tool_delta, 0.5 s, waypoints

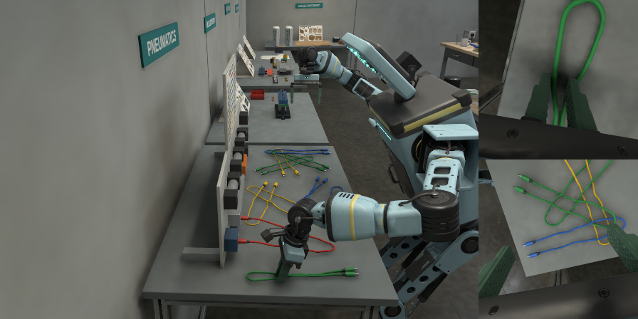R 296 476 1731, -4 97 -24, -99 -1 10, 110. L 103 742 864, -27 96 0, -3 0 100, 19. Base. Camera 761, -1 40 91, 100 2 0

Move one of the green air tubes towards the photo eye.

R500501500 L508503472500500500501 B500500500
